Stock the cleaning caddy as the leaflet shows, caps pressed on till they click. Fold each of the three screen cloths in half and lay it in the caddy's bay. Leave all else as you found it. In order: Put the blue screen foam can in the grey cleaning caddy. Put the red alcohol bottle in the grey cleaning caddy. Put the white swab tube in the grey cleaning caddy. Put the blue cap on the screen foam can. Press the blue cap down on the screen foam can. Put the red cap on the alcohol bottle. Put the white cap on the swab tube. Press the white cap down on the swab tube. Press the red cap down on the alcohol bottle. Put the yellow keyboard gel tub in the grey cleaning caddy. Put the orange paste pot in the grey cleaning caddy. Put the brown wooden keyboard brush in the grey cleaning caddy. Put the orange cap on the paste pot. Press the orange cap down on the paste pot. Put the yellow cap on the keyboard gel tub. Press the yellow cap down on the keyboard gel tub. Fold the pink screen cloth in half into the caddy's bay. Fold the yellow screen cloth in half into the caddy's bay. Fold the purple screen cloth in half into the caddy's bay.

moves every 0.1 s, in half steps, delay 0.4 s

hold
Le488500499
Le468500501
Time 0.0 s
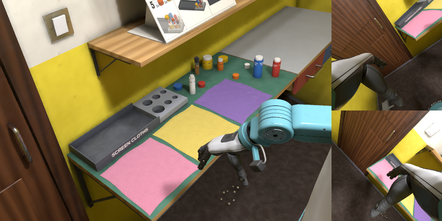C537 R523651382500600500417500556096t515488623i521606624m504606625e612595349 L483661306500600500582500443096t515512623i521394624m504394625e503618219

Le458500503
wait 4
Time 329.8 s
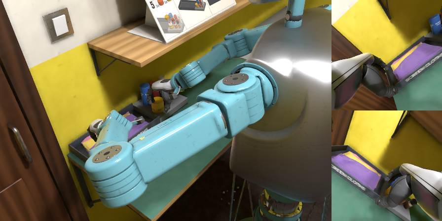C537 R480672488477597506428479566057t515511624i521583626m504583625e558631521 L435671439492597522572521434056t515489624i521417626m504418625e469606345

R568496531500500496500t500498500i500502500m500502500 L507494451t500503500i500498500m500498500
R568496531500500496500t500493500i500507500m500507500 L507494453500500498500t500508500i500492500m500492500
R568496531t500498500i500502500m500502500 L507494453500500498500t500503500i500497500m500497500
R561496527498500498500t500493500i500507500m500507500 L507494457498500498500t500507500i500493500m500492500
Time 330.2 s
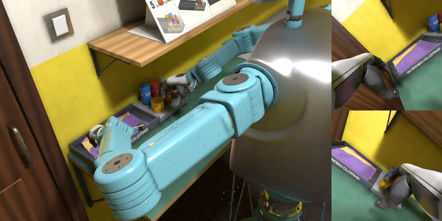C537 R494670493478597505428480566067t515506624i521588626m504588625e567632530 L437670429492597521572520434066t515494624i521413626m504412626e475604337

R551496523t500497500i500502500m500503500 L506494463498500498500t500503500i500497500m500497500
R536498516t500492500i500507500m500508500e530490519 L503496474t500508500i500492500m500492500
R523500512t500490499i500510499m500511500e519490512 L502498484t501509499i500492499m500490500
R511500507 L501500492i500492498
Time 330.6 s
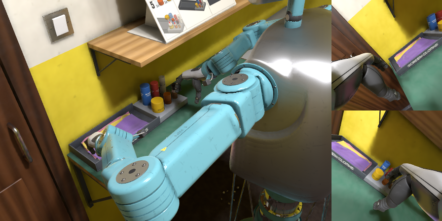C537 R508669499479598505427481566077t515501624i521593626m504593626e579631538 L439668419493598520572519434079t515500625i521406626m504406626e483601329

hold
hold
Lt500501500
hold
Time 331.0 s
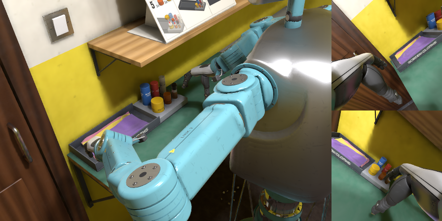C537 R515669502479598504427482566096t515491624i521604625m504603626e586630543 L440667414494598520572518434096t515510624i522396625m504396626e487599326

hold
hold
hold
hold
hold
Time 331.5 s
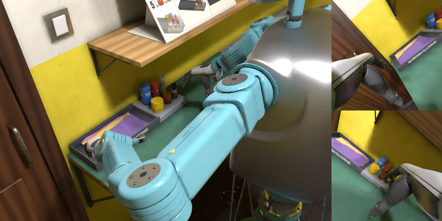C537 R515669502480598504427482566096t515488623i521605625m504607626e587630543 L440668413494598520573518434096t515512623i521398625m504393626e488599326

hold
hold
hold
hold
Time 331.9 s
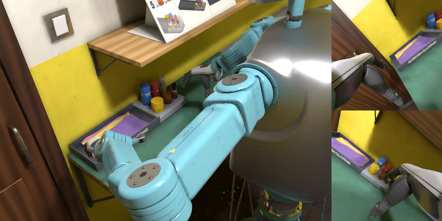C537 R515669502480598504427482566096t515488623i521605625m504607626e587630543 L440668413494598520573518434096t515512623i521398625m504393626e488599326

hold
hold
hold
hold
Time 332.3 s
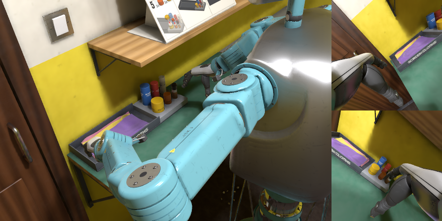C537 R515669502480598504427482566096t515488623i521605625m504607626e587630543 L440668413494598520573518434096t515512623i521398625m504393626e488599326

done
